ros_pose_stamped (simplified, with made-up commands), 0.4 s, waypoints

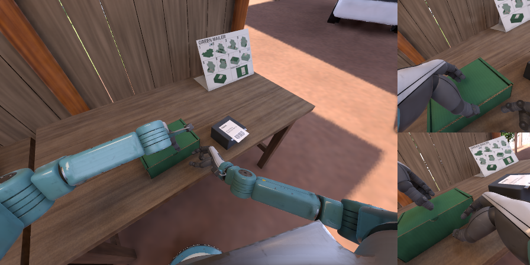R 456 -85 841, 39 78 -49, 90 -43 2, 18, tips 15 24 124, 15 71 126, 6 43 74. L 512 -19 906, 9 -31 -95, -95 -31 1, 74, tips 15 -5 124, 21 -92 125, 4 -96 126. Base. Head -15 49. Camera 138 -20 1374, 63 -17 -76, -26 -97 0
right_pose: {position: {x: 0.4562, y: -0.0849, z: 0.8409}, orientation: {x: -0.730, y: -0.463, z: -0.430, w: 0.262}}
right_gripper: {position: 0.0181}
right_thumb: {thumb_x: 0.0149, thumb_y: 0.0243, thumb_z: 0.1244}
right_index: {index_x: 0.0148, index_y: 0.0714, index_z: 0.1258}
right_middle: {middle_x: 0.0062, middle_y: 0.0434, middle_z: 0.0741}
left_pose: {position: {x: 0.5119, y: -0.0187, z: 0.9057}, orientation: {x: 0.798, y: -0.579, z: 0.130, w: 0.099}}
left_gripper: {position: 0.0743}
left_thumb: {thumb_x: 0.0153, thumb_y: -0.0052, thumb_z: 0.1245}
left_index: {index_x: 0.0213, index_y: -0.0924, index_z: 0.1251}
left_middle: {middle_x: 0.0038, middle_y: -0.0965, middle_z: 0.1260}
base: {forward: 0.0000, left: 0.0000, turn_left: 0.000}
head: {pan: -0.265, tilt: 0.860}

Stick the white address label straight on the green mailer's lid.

right_pose: {position: {x: 0.4509, y: -0.1848, z: 0.8729}, orientation: {x: -0.606, y: -0.694, z: -0.325, w: 0.216}}
right_thumb: {thumb_x: 0.0150, thumb_y: 0.0242, thumb_z: 0.1244}
right_index: {index_x: 0.0150, index_y: 0.0690, index_z: 0.1253}
right_middle: {middle_x: 0.0066, middle_y: 0.0439, middle_z: 0.0752}
left_pose: {position: {x: 0.5381, y: 0.0361, z: 0.9232}, orientation: {x: 0.610, y: -0.784, z: 0.005, w: 0.117}}
left_gripper: {position: 0.0400}
left_thumb: {thumb_x: 0.0153, thumb_y: -0.0220, thumb_z: 0.1245}
left_index: {index_x: 0.0212, index_y: -0.0711, index_z: 0.1251}
left_middle: {middle_x: 0.0039, middle_y: -0.0777, middle_z: 0.1254}
base: {forward: 0.0001, left: -0.0004, turn_left: 0.000}
head: {pan: -0.262, tilt: 0.859}
